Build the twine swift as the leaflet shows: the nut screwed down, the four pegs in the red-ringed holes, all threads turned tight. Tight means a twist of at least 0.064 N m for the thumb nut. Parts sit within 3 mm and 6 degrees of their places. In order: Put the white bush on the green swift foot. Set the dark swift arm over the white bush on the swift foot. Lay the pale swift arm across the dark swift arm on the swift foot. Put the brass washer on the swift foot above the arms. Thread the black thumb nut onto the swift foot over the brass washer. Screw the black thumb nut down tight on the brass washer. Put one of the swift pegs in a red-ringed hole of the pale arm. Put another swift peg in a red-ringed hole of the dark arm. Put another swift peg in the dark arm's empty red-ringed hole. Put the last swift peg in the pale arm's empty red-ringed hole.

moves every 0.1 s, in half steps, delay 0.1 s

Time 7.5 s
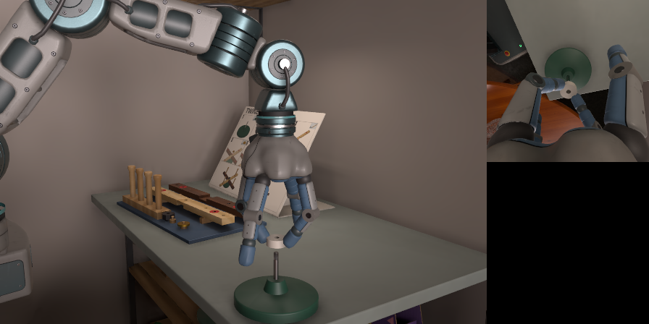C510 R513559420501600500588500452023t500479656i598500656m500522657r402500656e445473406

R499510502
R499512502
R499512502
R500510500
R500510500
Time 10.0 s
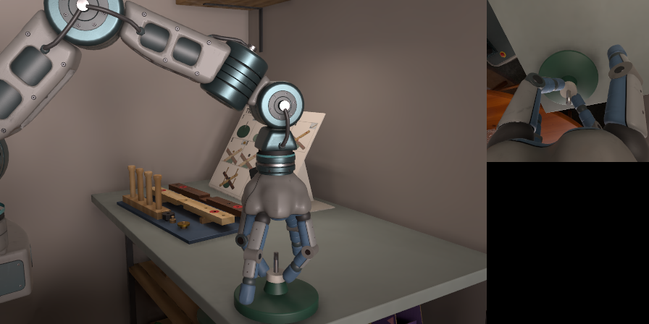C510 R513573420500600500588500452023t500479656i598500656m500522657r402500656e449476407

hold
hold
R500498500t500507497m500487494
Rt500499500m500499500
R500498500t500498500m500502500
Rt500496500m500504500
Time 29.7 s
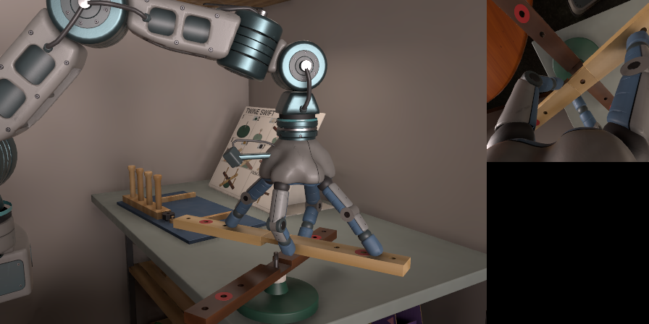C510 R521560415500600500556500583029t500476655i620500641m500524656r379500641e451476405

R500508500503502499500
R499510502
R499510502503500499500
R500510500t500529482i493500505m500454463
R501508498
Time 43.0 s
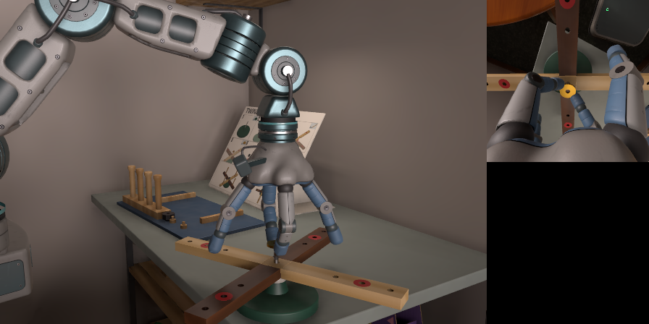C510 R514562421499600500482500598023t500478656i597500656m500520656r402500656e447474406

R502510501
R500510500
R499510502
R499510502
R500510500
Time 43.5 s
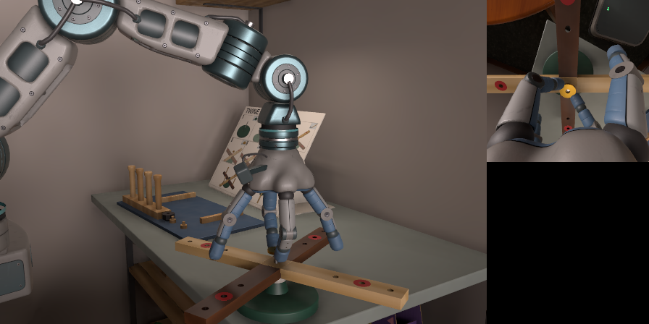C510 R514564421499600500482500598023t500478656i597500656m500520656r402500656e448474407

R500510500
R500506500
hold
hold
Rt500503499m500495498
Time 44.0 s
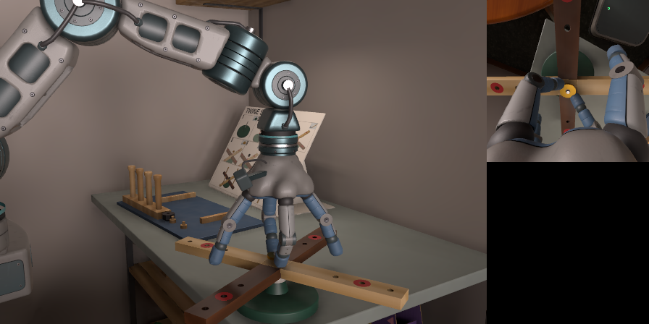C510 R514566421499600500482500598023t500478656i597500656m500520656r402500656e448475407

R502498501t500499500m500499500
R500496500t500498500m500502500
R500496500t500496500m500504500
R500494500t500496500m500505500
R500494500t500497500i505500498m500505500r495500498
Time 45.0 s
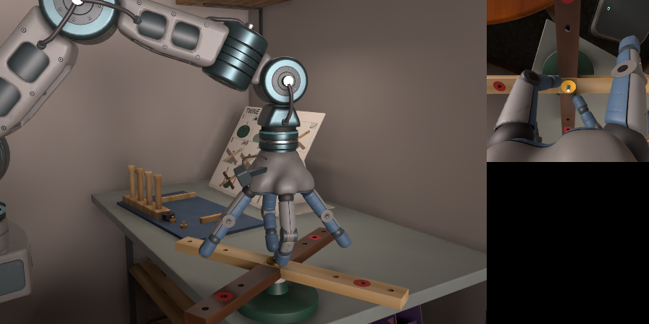C510 R514565421499600500482500598038t500471657i617500644m500528657r386500647e448475407

R500476500i505500496r494500495
R496456507501498498500t500497500m500504500r495500495
R482446529505488491500r495500495
R466448557510474483500i501500499r496500496
R449464584513460473500m500501500
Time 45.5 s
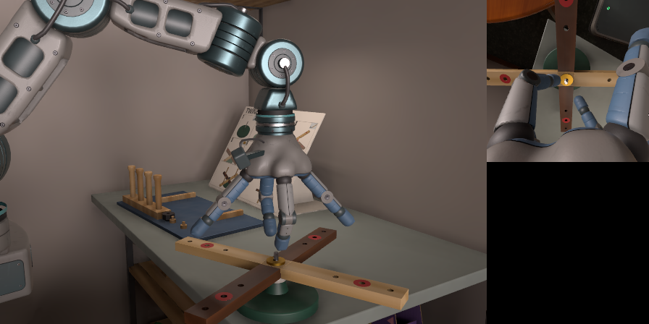C510 R512556425504600502476499597045t500468658i623500639m500532658r378500640e440469406

R439482601513452468500
R432492609511450465500
R432494609509452464500
R434496610507452472500
R437500609501450482500
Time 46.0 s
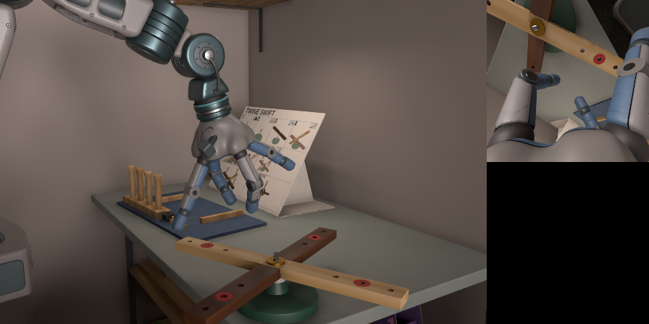C510 R496551453530594519437504578046t500468658i624500638m500533658r376500638e419461406

R438504610496448491500
R438504610495448497500e505508532
R438506610495450497500
R437510609495450497500
R439514613487452499500
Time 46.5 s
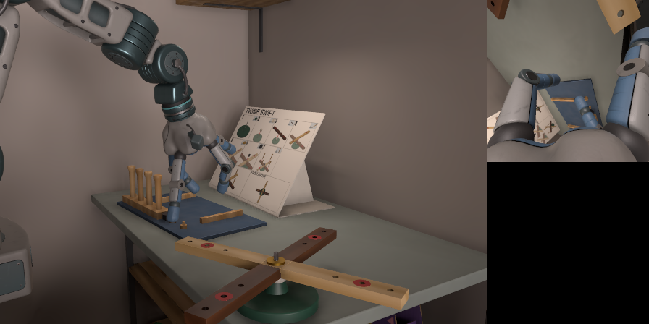C510 R479553482525592529409512540046t500468658i624500638m500533658r376500638e420462416

R440516611476454505500
R439518613470456508500
R441520614466456511500
R440522611467456514500e535544634
R445528602471458516500
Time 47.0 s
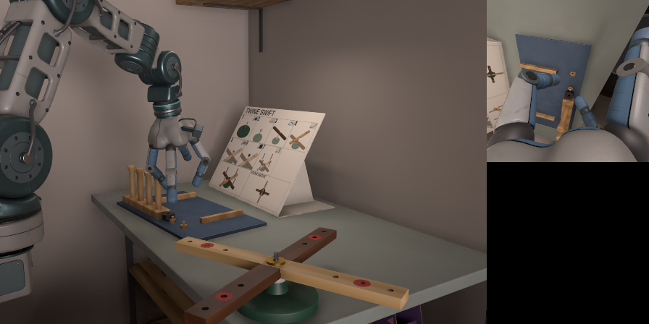C510 R462557512509599512401509495046t500468658i624500638m500533658r376500638e430469446

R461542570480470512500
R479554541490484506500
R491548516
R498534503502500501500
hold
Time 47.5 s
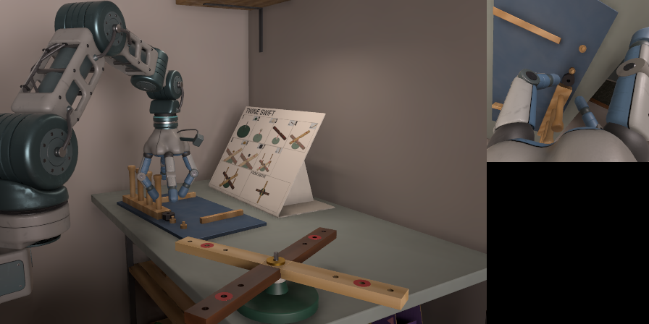C510 R454568526500600500403500476046t500468658i624500638m500533658r376500638e433477462

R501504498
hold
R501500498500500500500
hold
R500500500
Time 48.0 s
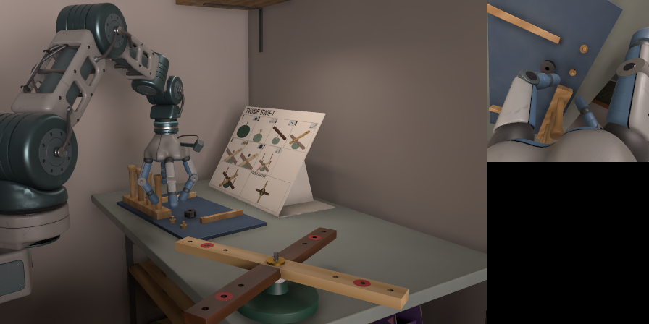C510 R454570525500600500403500476046t500468658i624500638m500533658r376500638e434477462

hold
hold
R517496507
R535494515
R547496519500506500500
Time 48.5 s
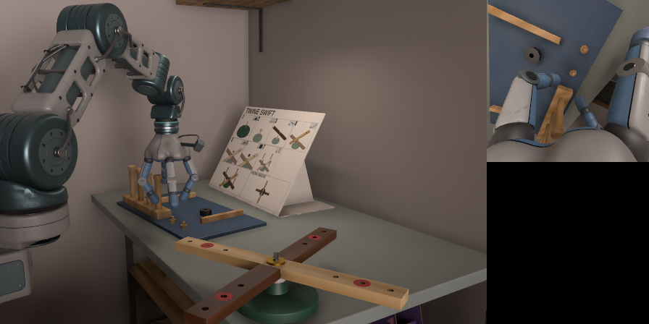C510 R457569526500600500403500476046t500468658i624500638m500533658r376500638e436478463

R547500519500512500500
R537504516500514500500
R528506511500512500500
R515504506
hold
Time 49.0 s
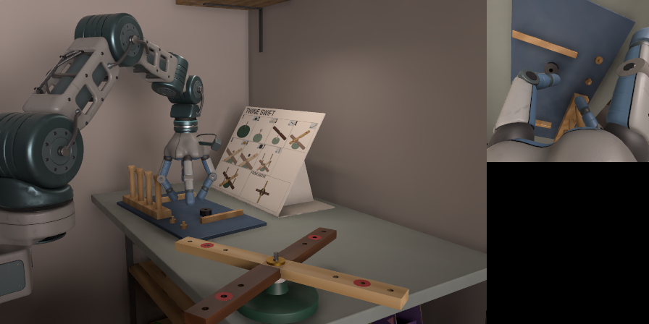C510 R467570530499600500401499485046t500468658i624500638m500533658r376500638e440481468

hold
hold
hold
R524496507500502500500
R544494511498504499500
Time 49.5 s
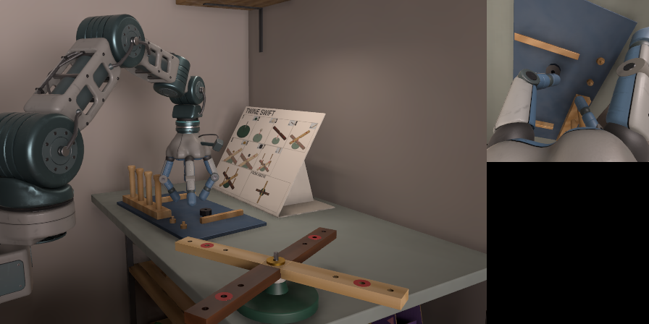C510 R469570531500600500401500486046t500468658i624500638m500533658r376500638e441482468

R548500513498506499500e521522516
R537504512501510498500
R522504506
hold
R500500500500500500500
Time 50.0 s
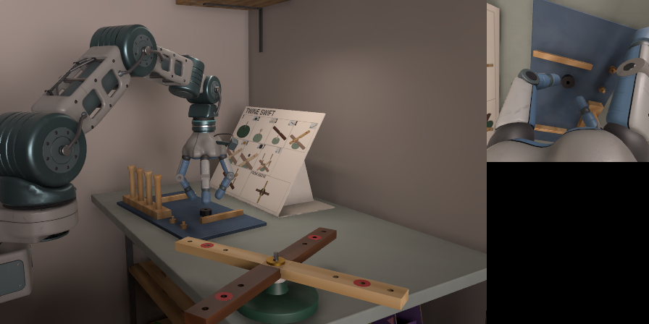C510 R477570533500600500400500491046t500468658i624500638m500533658r376500638e445485471

hold
hold
hold
R497522501
R496544503
R497548501
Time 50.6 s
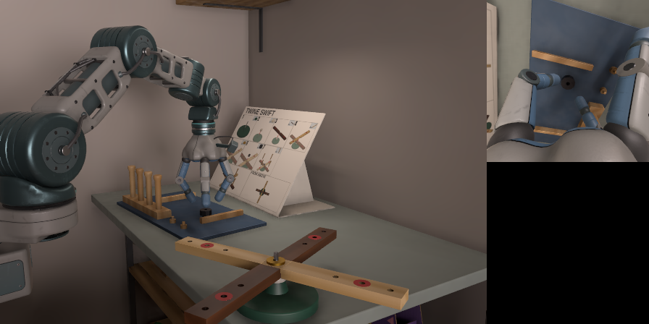C510 R476575533500600500400500491046t500468658i624500638m500533658r376500638e445487472

R498536499t500506500m500494500
R500520500t500512500m500488500
R500510500t500512500m500487500
R500504500t500503499m500496499r500500501
Rt500505497i498500502m500491495r503500503
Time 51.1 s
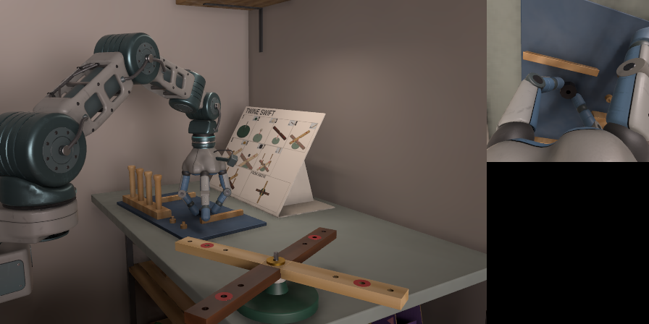C510 R476580534500600500400500491027t500478658i624500638m500524658r376500638e446489473

Rt500510495i495500505m500484492r507500506
Rt500512494i493500506m500482491
R500496500t500511495i493500506r507500505
R500476500i493500506r507500505
R502456497i493500505r507500505
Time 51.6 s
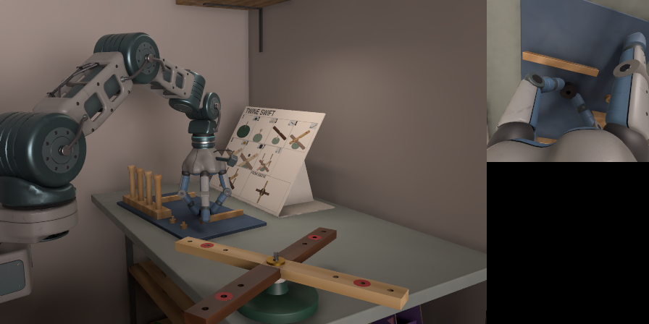C510 R476578533500600500400500491024t500479656i615500646m500522657r385500645e446488473

R508440473507502495500r507500505
R517434445513506489500i496500503r507500505
R527440412521510482500i494500504r507500504
R533456392528510479500r507500504e460444358
R535464380531510478500i498500501r508500504e452450352
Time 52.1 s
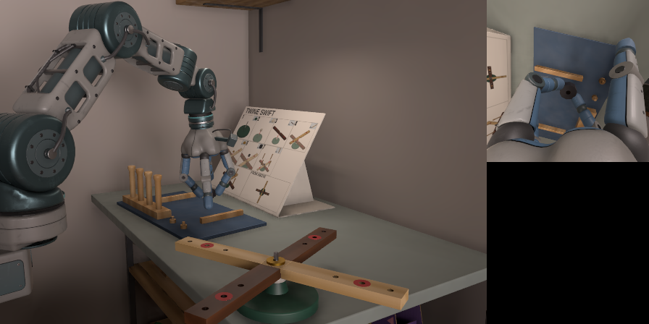C510 R481565520511599512401511497024t500479656i608500651m500522657r394500651e441478457

R536466378530512480500i499500500r508500504e449458361
R537468381522514485500i499500501
R538470379513516489500i496500502
R540474380504518493500
R539476382497518496500i499500500
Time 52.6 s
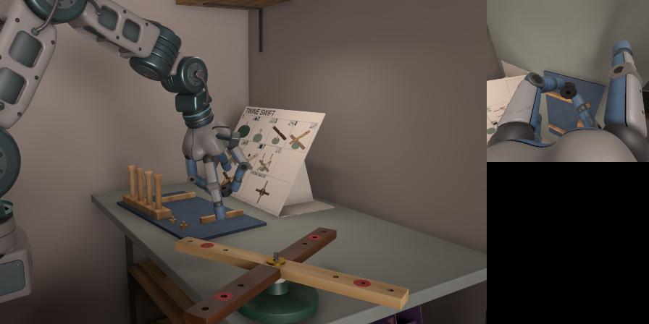C510 R492555485529591528405526514024t500479656i603500653m500522657r403500656e427466420

R540478380496520500500i498500501
R540480380495520502500i497500501
R541484381493520508500
R543486382490522517500i497500501
R544488380487522527500i497500501
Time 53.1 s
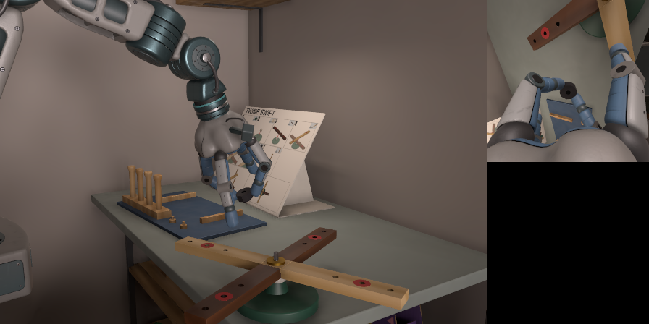C510 R502550456530593520407524529024t500479656i600500655m500522657r403500656e424463409

R543492382484522532500
R544494385482522536500e572528494
R543502391483522534500e576536495
R532524419486516524500e563534499
R517546452490508513500
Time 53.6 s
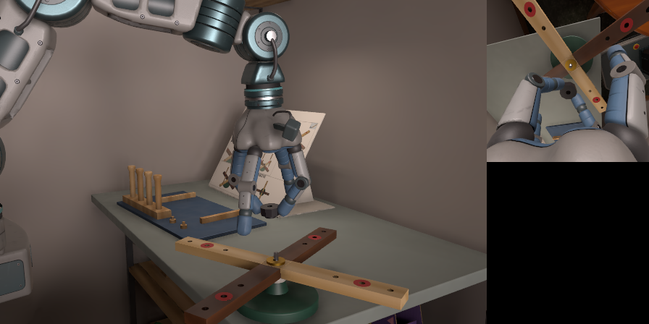C510 R513551423502600502411501546024t500479656i597500655m500522657r403500656e442470405

R507546483494504506500
R502534497
R500516500
hold
hold
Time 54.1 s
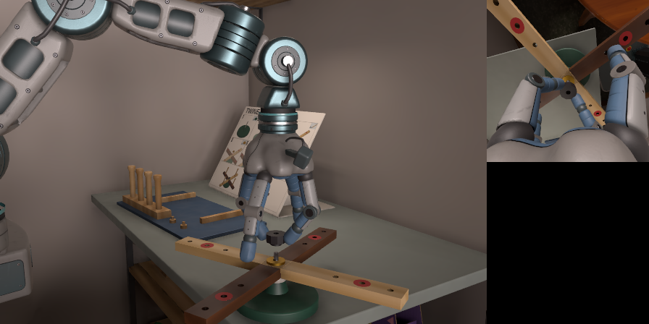C510 R513558420500600500412500548024t500479656i597500655m500522657r403500656e446473406

hold
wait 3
R502502501
R502506501
R502510501
R500510500
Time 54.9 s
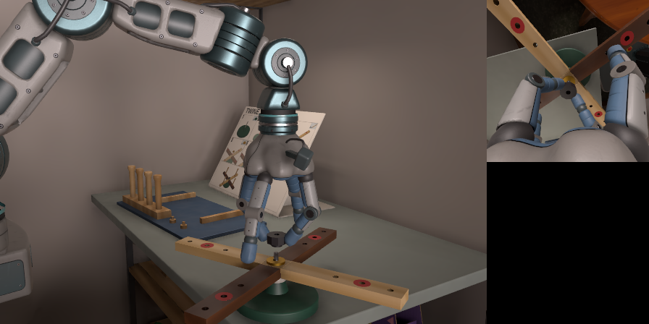C510 R514559421500600500412500548024t500479656i597500655m500522657r403500656e446473406

R500510500
R500510500
R500510500
R500508500
R500508500
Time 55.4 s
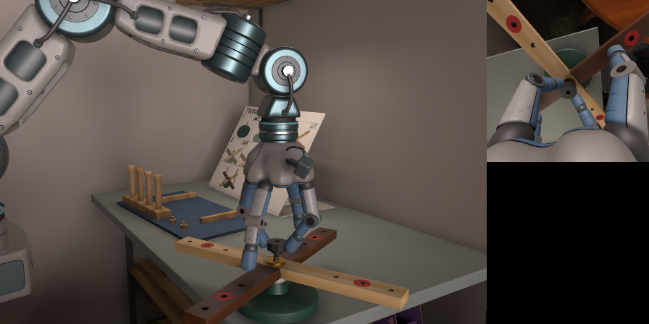C510 R514562421500600500412500548024t500479656i597500655m500522657r403500656e447474406

R500512500
R500512500
R500510500
R500500500
hold
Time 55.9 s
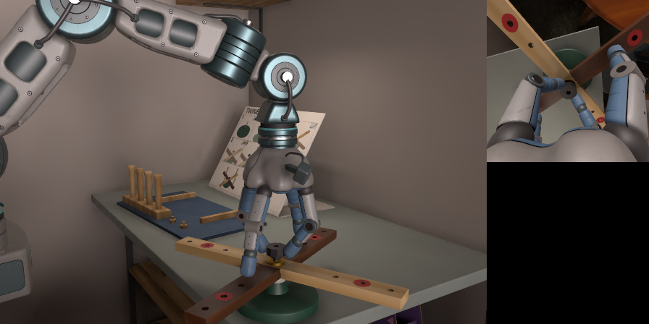C510 R514563421500600500412500548024t500479656i597500655m500522657r403500656e447474406

hold
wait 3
R502500501500508500500
R502500501501546498500
R503500499501590498500
R500498500500612500500
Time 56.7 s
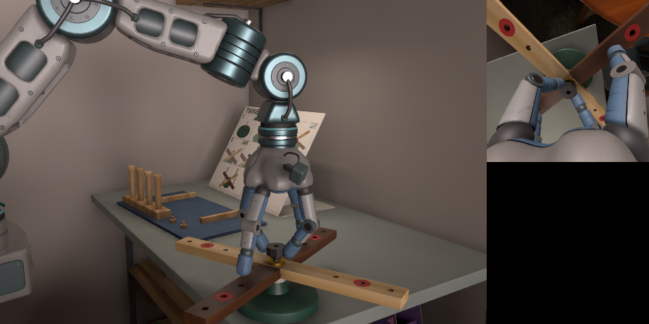C510 R514563421500600500420500560024t500479656i597500655m500522657r403500656e447474406

R500500500500616500500
R500500500500616500500e501496503
R500498500500616500500
R499500502500614500500
R499500502500614500500e501498503
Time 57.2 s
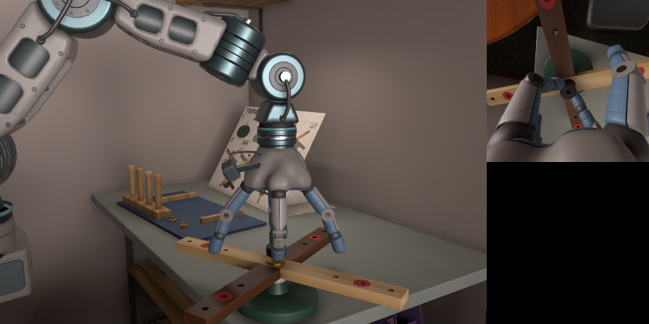C510 R514563420500600500523500597024t500479656i597500655m500522657r403500656e447472407

R499500502499616502500
R499500502500616500500
R499500502500616500500
R498498503502616501500e503500499
R500500504502614501500
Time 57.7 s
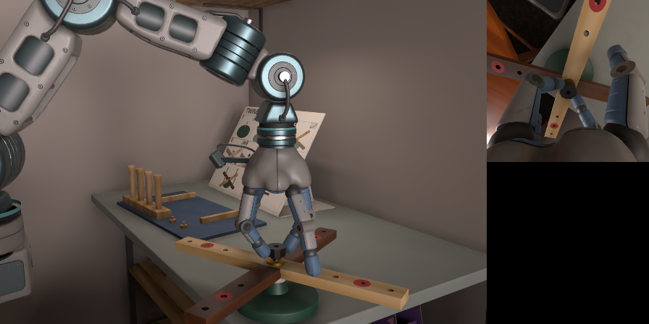C510 R513563420500600499597500526024t500478656i597500655m500522657r403500656e448471408

R500500504500614500500
R500500504500616500500
R501500503500616500500
R503500504500614500500
R502500505500614500500e499498502
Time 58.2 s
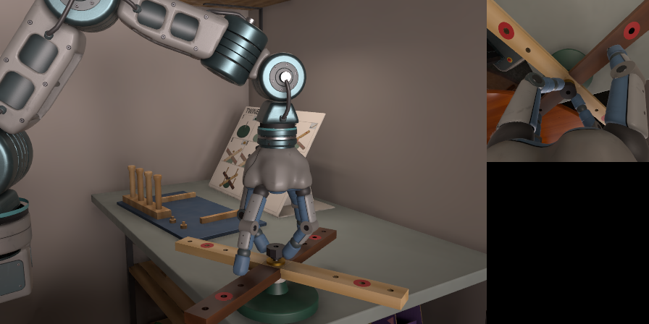C510 R513564420499600500569501427024t500479656i597500655m500522657r403500656e449470410

R503498504499616497500
R503498504499616497500
R504500505500616500500
R503500502500606500500
R503498502501568498500
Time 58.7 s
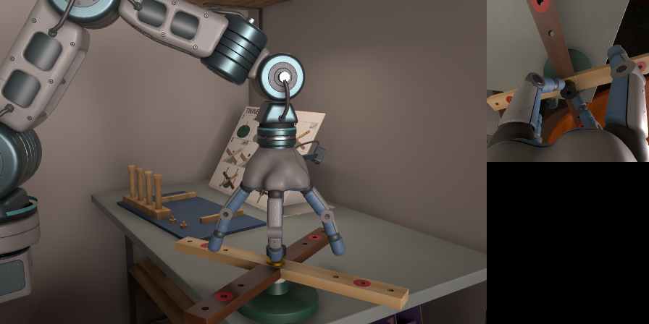C510 R513564421499600500470500405024t500479656i597500655m500523657r403500656e449468412

hold
Rt500508496m500481491
hold
Rt500506497m500486493
R503498502500500500500t500502499m500495498
R503496502t500499500m500501500
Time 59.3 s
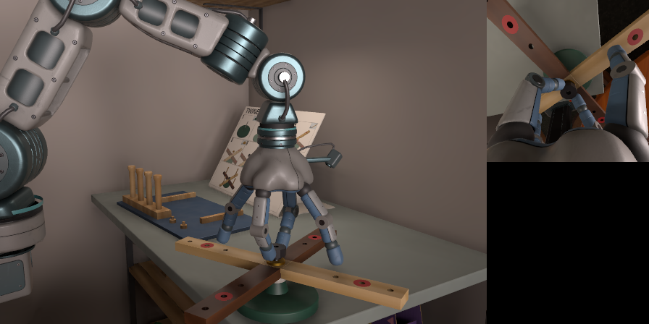C510 R513564421500600500451500413025t500479656i597500655m500523657r403500656e449468412

Rt500497500m500503500
R502498501501496498500t500495500m500504499
R500502500500482500500t500492501i512500494m500506500r487500493
R499502497500464500500t500493501i518500490m500506500r482500490e499506490
R499502497500432500500i515500491m500503500r482500489
